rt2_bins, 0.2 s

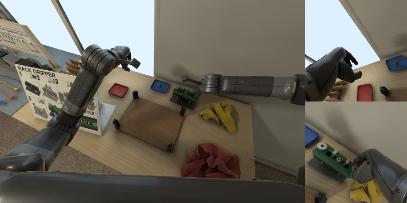R 480 -232 98, 0 0 -100, 92 -39 0, 18, tips 16 29 125, 24 62 126, 7 62 126, -10 40 63, -21 39 57. L 522 130 257, 35 -7 -93, -93 11 -36, 13, tips 15 -27 124, 15 -66 125, 6 -44 74, -10 -40 66, -21 -39 60. Base. Head 2 55. Camera 69 2 624, 56 2 -83, 4 -100 0

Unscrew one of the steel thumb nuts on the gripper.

0 127 128 128 127 128 205 246 129 123 129 129 131 129 128 130 129 128 128 128 128 128 128 128 128 128 128 128 128 220 128 128 128 128 128 128 128 128 128 128 128 128 128 128 128 128 128 128 128 128
